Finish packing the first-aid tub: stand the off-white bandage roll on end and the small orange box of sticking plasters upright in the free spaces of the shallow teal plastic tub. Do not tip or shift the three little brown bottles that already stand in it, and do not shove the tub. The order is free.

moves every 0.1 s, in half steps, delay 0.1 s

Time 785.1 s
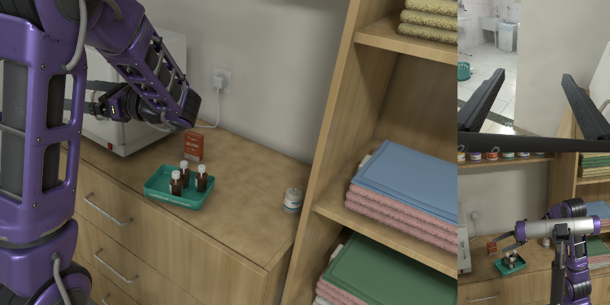C532 R422580424405507532532497595080e456515345

hold
R512504500
R530512502498502500500
R552520507494510498500
R572528509490520498500
R578532509486528496500
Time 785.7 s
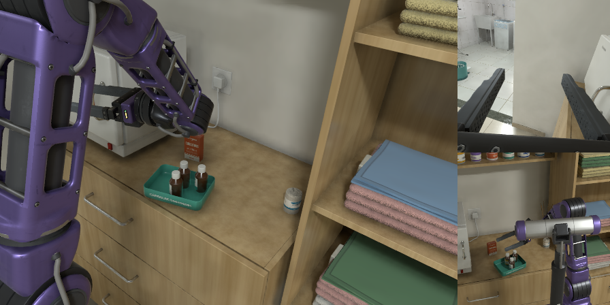C532 R430583425407509537537500593080e458516346

R574530511482532496500
R570528511482532496500
R570528511482532496500
R570528511480532494500
R568528509480534494500
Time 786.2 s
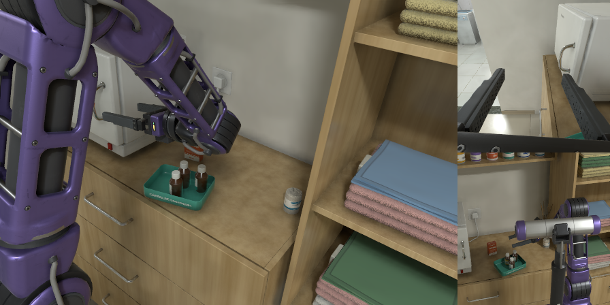C532 R451591428422520560563512577080e460516344

R570528509482534496500
R572528507482532496500
R572530507482532494500
R572530507482534494500
R572528507482534496500
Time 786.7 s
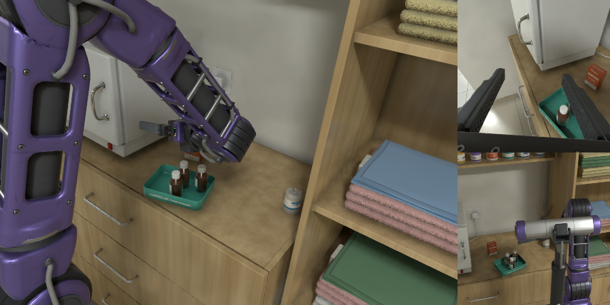C532 R471600430445535576584521551080e459515340

R572528507482534496500
R572528505480534494500
R572528505480532494497
R570528505482532496500
R572530505482534496500
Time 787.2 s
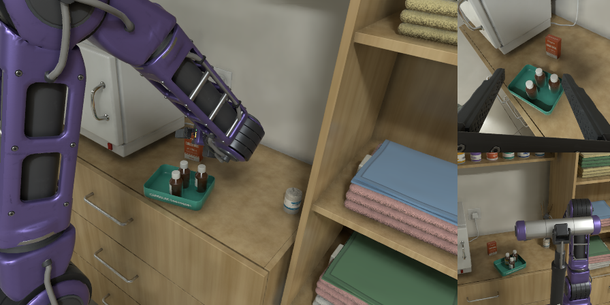C532 R491608432472551581596523518077e459515339

R572528503482534494500
R572528501482534494500
R572530501482534496500
R572528501482534496500
R572528501480534496500
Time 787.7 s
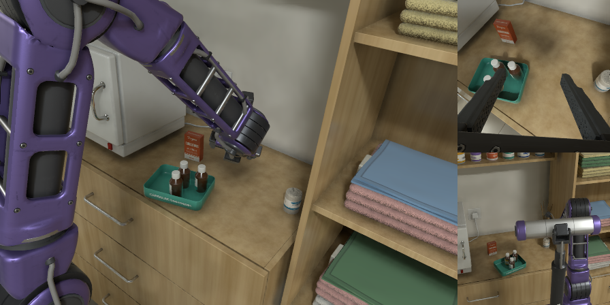C532 R511616433500566575597520483077e461515341

R570528501480534494500
R570532501482532494500
R568534501482532496500
R568536503482534496500
R566538507482534496500
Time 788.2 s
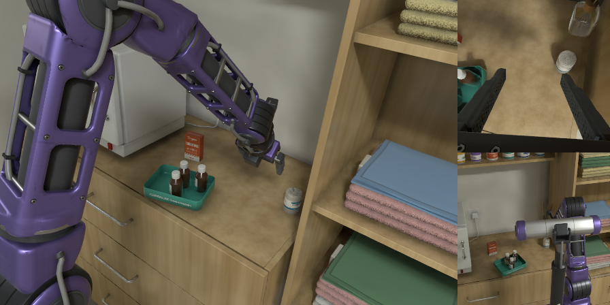C532 R530625433524578558587510451077e464518349

R566546511484530496500
R566556517486524496500
R554552517490516496500
R532540516496508498500
R516522508
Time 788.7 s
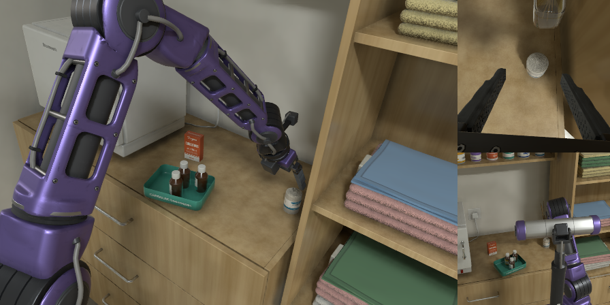C532 R547638437537583541574500433077e467528370

R506510504
hold
R498500500
hold
R504510502
R510528504
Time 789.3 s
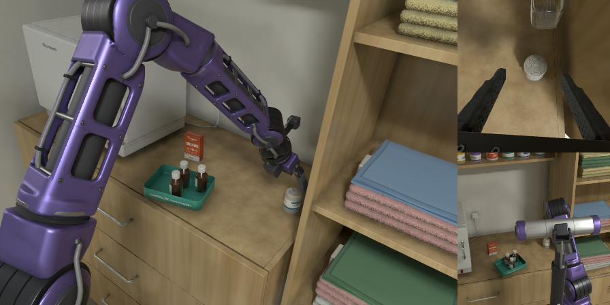C532 R548640438538583541574500433077e469530372

R520548512
R526560520
R524558522
R518540518
R510520512
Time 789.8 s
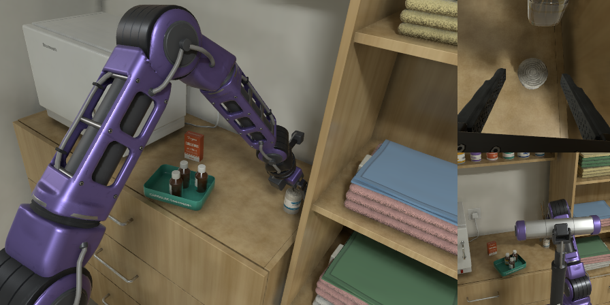C532 R553653441537583541574500433077e480538377

hold
R500500500
hold
R500500500500500500462
hold
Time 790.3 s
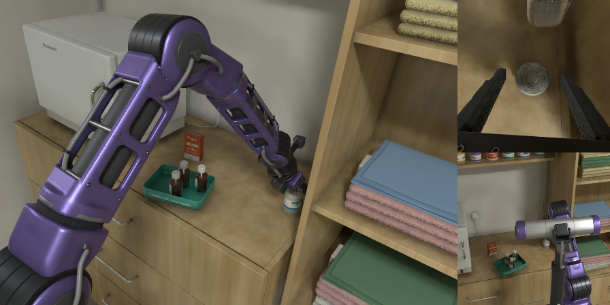C532 R555655443537583541574500433077e482540378

hold
hold
hold
hold
hold
R496490500500500500496
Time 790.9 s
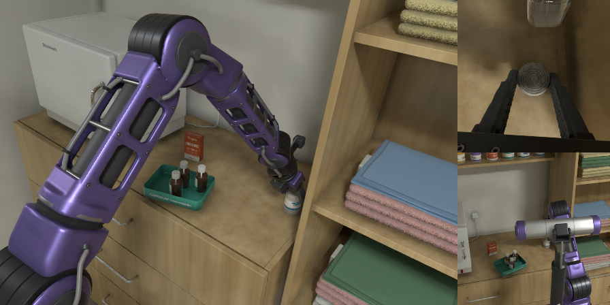C532 R555655443538583541574500433043e482540378

R492472500
R482450502500494500500
R472432502500486500500
R462430502500476500500
R454442503500468500500
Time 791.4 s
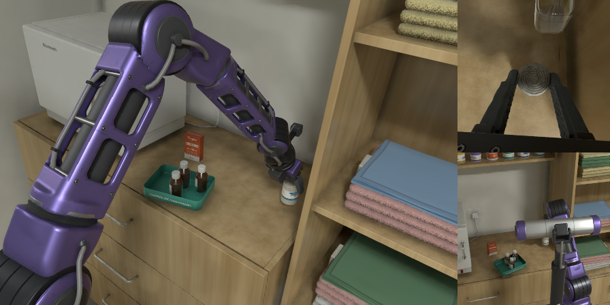C532 R551645443536583543577500437043e475534375

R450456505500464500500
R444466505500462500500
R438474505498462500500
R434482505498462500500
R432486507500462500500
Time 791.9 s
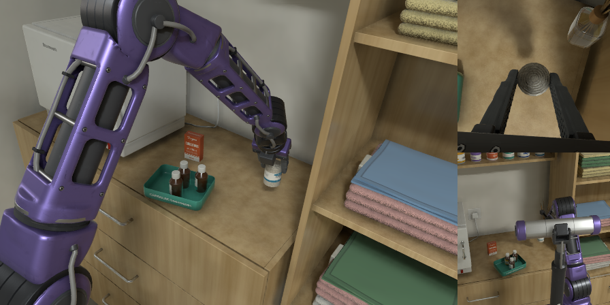C532 R536633444519583552594500466043e472526364

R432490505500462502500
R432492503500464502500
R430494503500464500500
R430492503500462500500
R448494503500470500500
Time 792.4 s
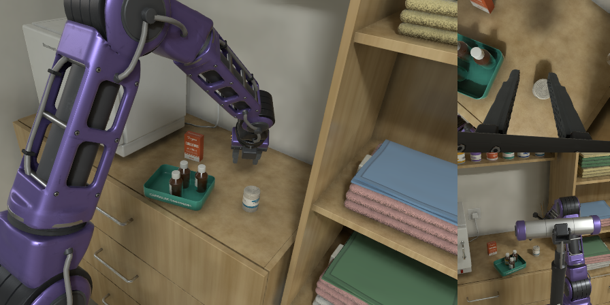C532 R517630445500583556600500501039e470523359

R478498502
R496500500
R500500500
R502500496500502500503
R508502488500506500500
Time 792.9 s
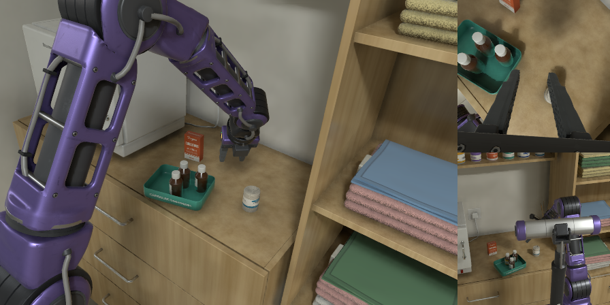C532 R510629446492583555599500514039e469522358

R514504480500514500515
R520508474500522500500
R524514470498528500519
R528520472498532502500
R528528480500534502505
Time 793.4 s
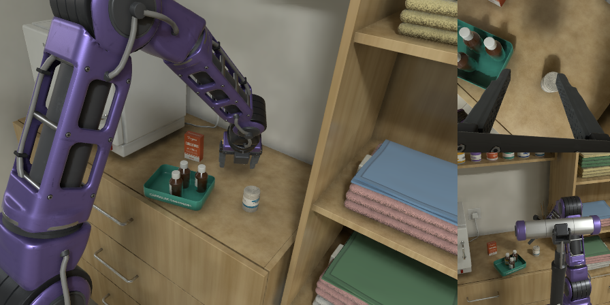C532 R514631440501583555600500498071e468521355

R528534488500534500500
R526542496498532500500
R526558508498524500500
R526568520500514500500
R522566526
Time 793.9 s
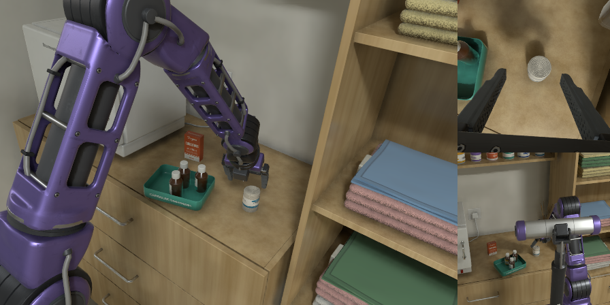C532 R522642437516584552595500469076e472524360

R516552526
R510536520
R506520512
R502508506
hold
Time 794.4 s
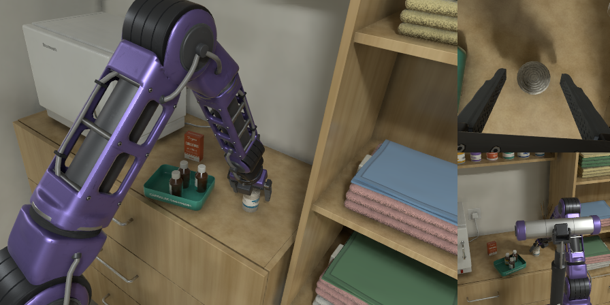C532 R525655443518584551594500467076e484532365

hold
R500500500500500500463
hold
hold
hold
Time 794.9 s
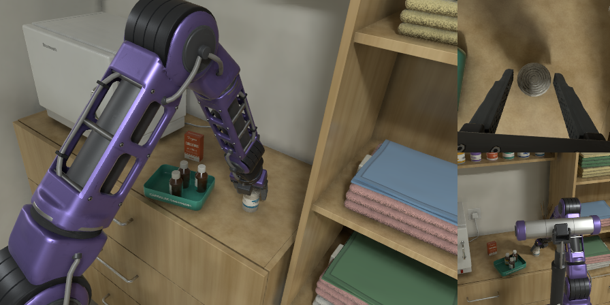C532 R525656443518584552594500467049e484532365

hold
hold
R500498500
R496486500
R492468500
R482448502500492500500
